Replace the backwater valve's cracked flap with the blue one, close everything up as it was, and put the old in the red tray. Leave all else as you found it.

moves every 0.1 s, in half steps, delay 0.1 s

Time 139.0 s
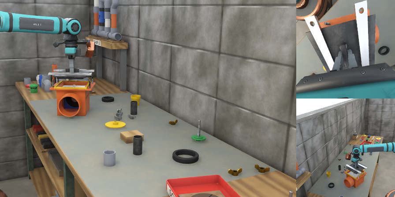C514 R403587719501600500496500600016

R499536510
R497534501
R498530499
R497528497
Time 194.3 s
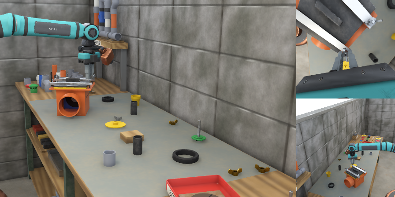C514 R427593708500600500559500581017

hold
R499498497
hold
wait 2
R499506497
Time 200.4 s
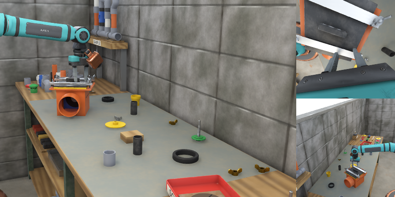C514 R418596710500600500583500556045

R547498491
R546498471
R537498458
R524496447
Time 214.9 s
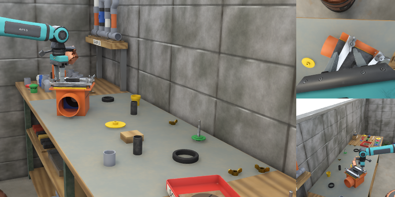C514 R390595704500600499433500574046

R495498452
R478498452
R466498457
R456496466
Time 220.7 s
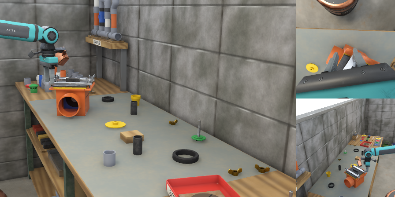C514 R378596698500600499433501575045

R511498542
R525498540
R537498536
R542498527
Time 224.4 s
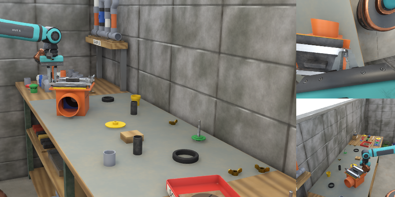C514 R380596706500600500407500464017

R499498497500576500500
R499498497501610498500
R499498497501620498500
R499498497501624498500
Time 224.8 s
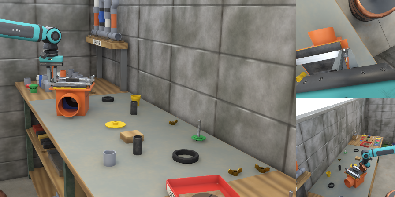C514 R379596706500600500403500524017

R499498497501626498500
R499498497501624498500
R499498497501614498500
R499498497500580500500
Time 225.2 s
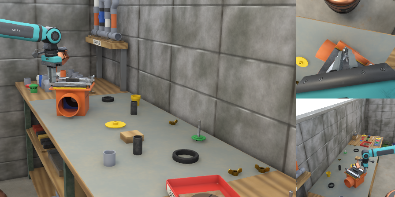C514 R379596706500600500440500580018

R499498497500544500500
hold
hold
hold
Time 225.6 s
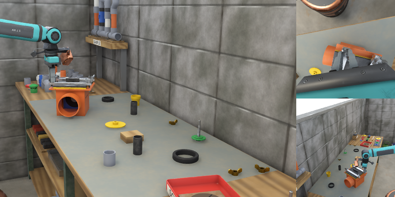C514 R379596706500600500451500587018

hold
hold
R499498497500500500522
hold
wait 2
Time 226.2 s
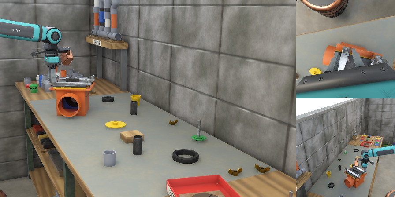C514 R380597706500600500451500587040

R501486498
R507466498
R520454498501480498500
R538452500501444498500
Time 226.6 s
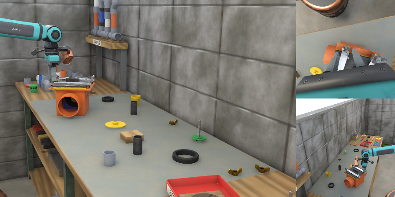C514 R382592706500600500446500584040

R555460500500410500500
R567470502500388500500
R571480501500380500500
R573488502500376500500
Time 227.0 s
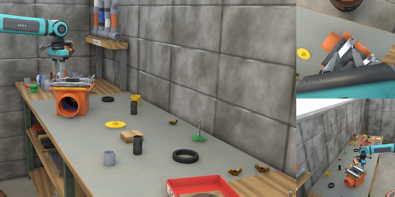C514 R393587707500600500406500535040

R574492500500374500500
R574494500500374500500
R574496500500374500500
R574498500500376500500
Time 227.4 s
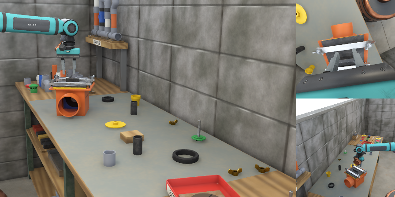C514 R404586707500600500404500471040

R576498500501376498500
R576500500501376498500
R571502501501378498500
R570504500500382500500
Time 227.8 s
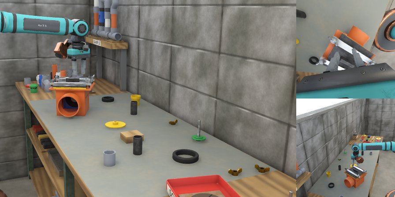C514 R419587707500600501456500410040

R559508499498404499500
R547512499498440499500
R528512499
R513506498
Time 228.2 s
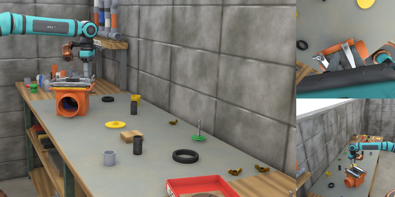C514 R426589708500600500489500401040

hold
hold
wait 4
R497514497502516501500
R495528496502532501500
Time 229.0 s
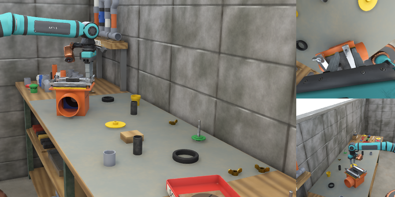C514 R427589708500600500488500401040

R496538494500530500500
R497534497501518498500
R497522497
R499508497500502500460
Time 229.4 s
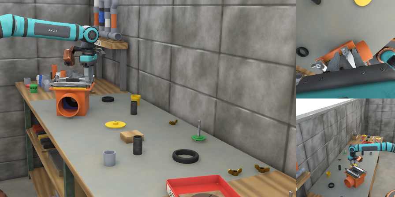C514 R426596707500600500474500404040

R499500497500500500500
hold
hold
hold
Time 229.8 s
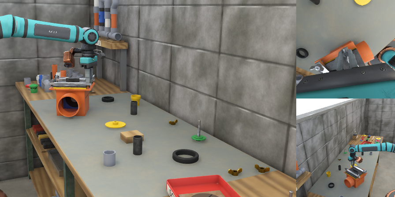C514 R426596707500600500474500404017

hold
R499498497500536500500
R499498497500572500500
R499498497500602500500
R499498497500612500500
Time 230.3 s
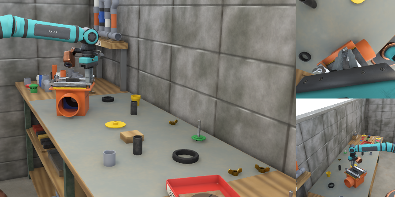C514 R426596707500600500444500417017

R498498499500614500500
R498498499500608500500
R498498499502578501500
hold
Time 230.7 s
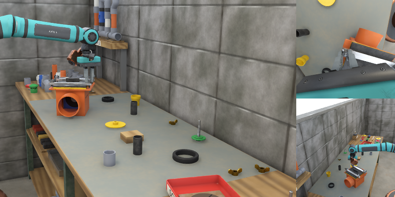C514 R426597707500600500407499464018

hold
R499498497501504498500
hold
hold
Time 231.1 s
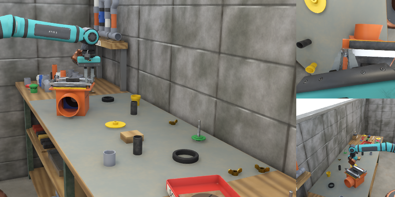C514 R426597707500600500405500470018

hold
R499498497500500500526
hold
hold
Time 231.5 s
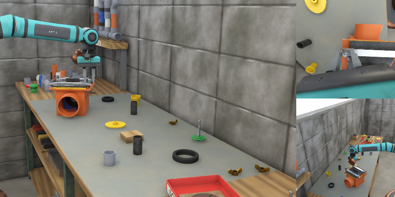C514 R427597707500600500405500470044

hold
R497480497
R497454497
R497412497
R499368497
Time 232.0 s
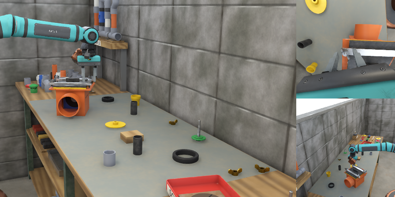C514 R426593707500600500405500470044

R499354497500500500536
R499368497
R497408497
R498450499
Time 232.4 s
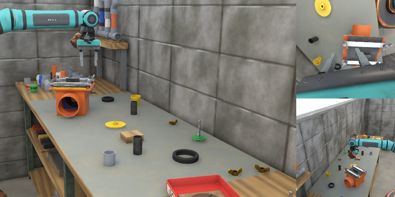C514 R426570707500600500405500470079

hold
R498494499
hold
hold
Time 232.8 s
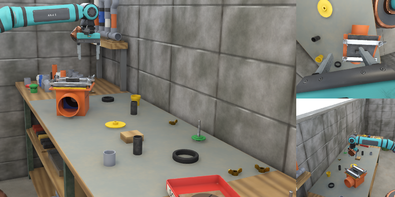C514 R426567707500600500405500470080

hold
hold
hold
hold
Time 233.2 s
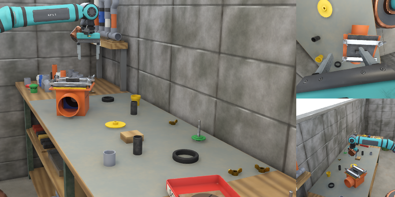C514 R426567707500600500405500470080

hold
hold
hold
hold
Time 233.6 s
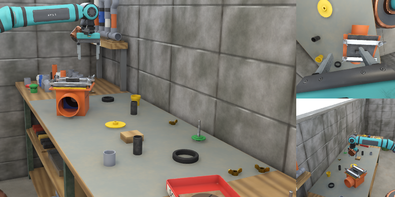C514 R426567707500600500405500470080

done
